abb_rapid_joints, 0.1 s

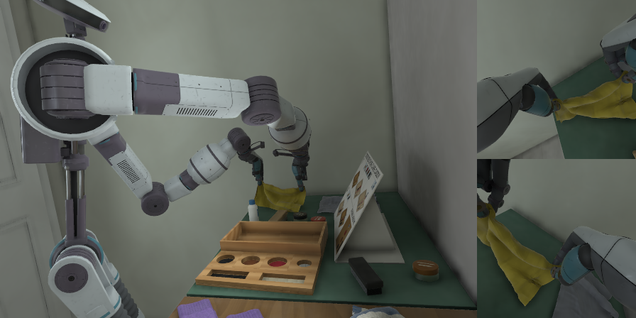R joints 91 5 -113 54 99 -29 -4, 834 169 97, 1 -1 -100, 62 79 0, 0, tips 22 47 151, 25 67 152, 9 56 78. L joints 29 16 -13 106 -11 -102 58, 679 284 134, 4 -3 -100, -64 -77 0, 0, tips 22 -63 151, 23 -84 154, 9 -56 79. Torso joints 561. Base. Camera 72 -1059 475, 36 92 -15, 92 -38 -13
T_ROB_R: MoveAbsJ [90.8,4.7,-113.0,54.0,99.2,-29.2,-3.9], vmax, fine, tool0;
T_ROB_R: g_MoveTo 0.0;
T_ROB_R: Set_thumb [22.1,46.6,150.9];
T_ROB_R: Set_index [25.1,67.0,152.1];
T_ROB_R: Set_middle [9.0,55.9,78.4];
T_ROB_L: MoveAbsJ [29.1,16.2,-13.3,106.5,-11.2,-102.0,57.7], vmax, fine, tool0;
T_ROB_L: g_MoveTo 0.0;
T_ROB_L: Set_thumb [22.4,-63.2,150.7];
T_ROB_L: Set_index [22.8,-84.2,153.8];
T_ROB_L: Set_middle [8.6,-56.2,78.9];
Set_torso [560.5];
Set_base [0.0,0.0,0.0];

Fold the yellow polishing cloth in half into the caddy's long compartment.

T_ROB_R: MoveAbsJ [89.7,3.7,-111.8,51.7,100.2,-29.8,-6.6], vmax, fine, tool0;
T_ROB_R: Set_thumb [22.5,50.3,149.5];
T_ROB_R: Set_index [25.2,63.3,150.8];
T_ROB_R: Set_middle [8.9,55.9,78.3];
T_ROB_L: MoveAbsJ [29.0,16.0,-13.4,106.2,-11.6,-102.0,58.2], vmax, fine, tool0;
T_ROB_L: g_MoveTo 0.2;
T_ROB_L: Set_thumb [22.5,-68.3,148.4];
T_ROB_L: Set_index [23.7,-78.2,152.5];
T_ROB_L: Set_middle [8.6,-56.1,78.5];
Set_base [-0.1,0.0,0.0];
